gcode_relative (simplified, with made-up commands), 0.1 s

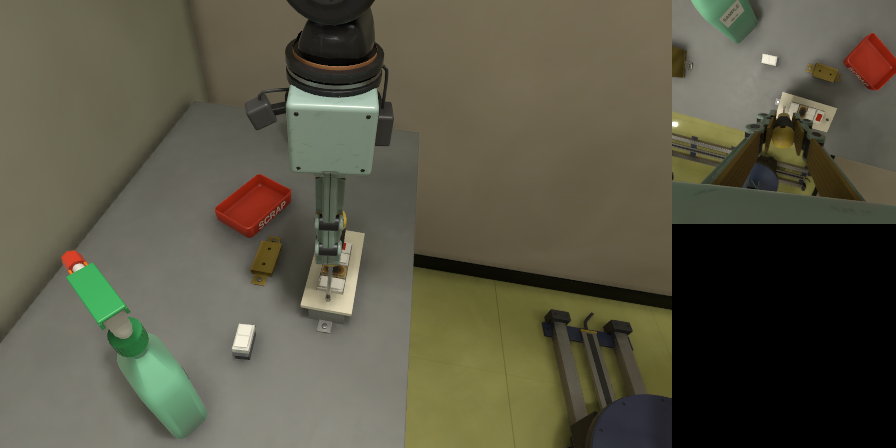R 951 -39 213, -2 0 -100, 15 -99 -1, 31. Base. Camera 903 312 631, 8 -67 -74, -98 -17 5

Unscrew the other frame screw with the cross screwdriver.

G91 G1 X-0.2 Y1.0 Z-1.0 A-0.1 B0.2 C5.7 S0.2
